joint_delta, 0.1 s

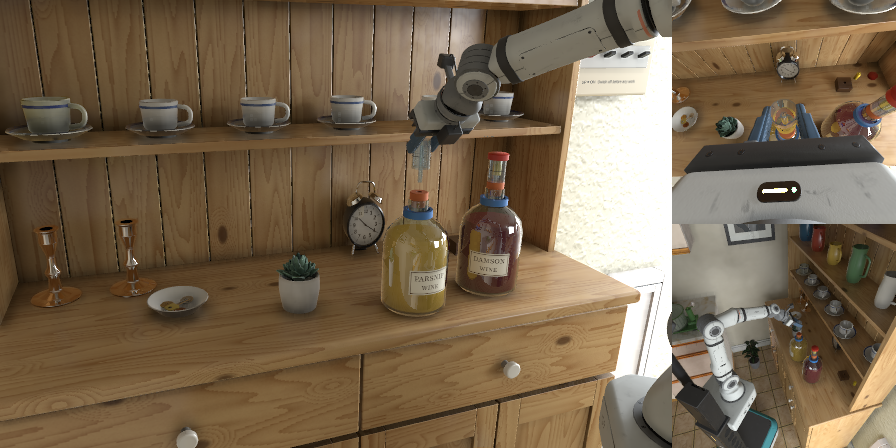R joints 25 -1 113 -44 30 58, 518 -293 336, 48 -60 -64, -78 -63 0, 34. Torso joints 567. Base. Camera 340 780 521, 30 -90 -31, -95 -31 1

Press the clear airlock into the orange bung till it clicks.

R501509515469483534493
